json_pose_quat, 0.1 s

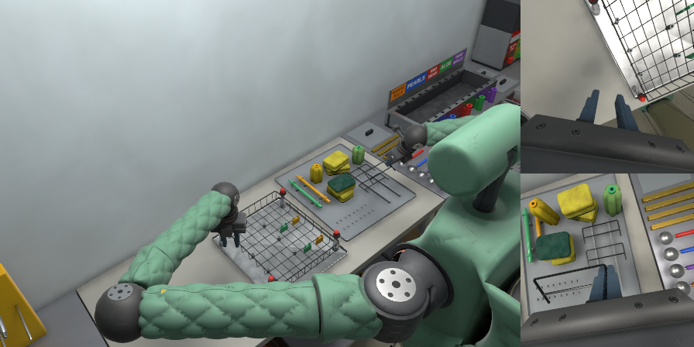R 636 -480 957, 47 -1 -88, -3 -100 0, 3. L 662 268 1023, 0 1 -100, -68 -74 -1, 30. Base. Camera -216 740 2171, 62 -43 -66, -61 -79 -6
{"right": {"position": [0.636, -0.480, 0.957], "rotation": [0.001, 0.970, -0.013, 0.242], "gripper": 0.003}, "left": {"position": [0.662, 0.268, 1.023], "rotation": [0.006, -0.932, 0.362, 0.000], "gripper": 0.030}, "base": [0.000, 0.000, 0.000]}

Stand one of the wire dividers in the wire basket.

{"right": {"position": [0.644, -0.429, 0.964], "rotation": [-0.001, 0.946, -0.014, 0.325], "gripper": 0.000}, "left": {"position": [0.666, 0.213, 1.032], "rotation": [0.002, -0.908, 0.418, -0.001]}}
